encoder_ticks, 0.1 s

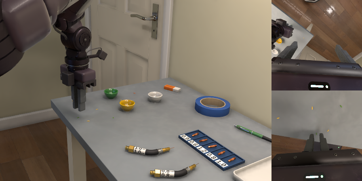R joints 111 10 -128 85 -57 23 3, 524 -60 41, 0 0 -100, -31 -95 0, 15. L joints 141 14 -130 83 -75 51 147, 529 124 293, 0 0 -100, 0 100 0, 110. Torso joints 661. Camera -202 -575 452, 84 38 -38, 42 -91 3
3310,2165,587,3021,1401,2308,2085,15,3651,2212,565,2988,1195,2628,3721,110,661

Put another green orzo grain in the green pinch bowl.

3273,2167,601,3002,1391,2282,2069,15,3651,2211,565,2987,1195,2629,3720,110,661
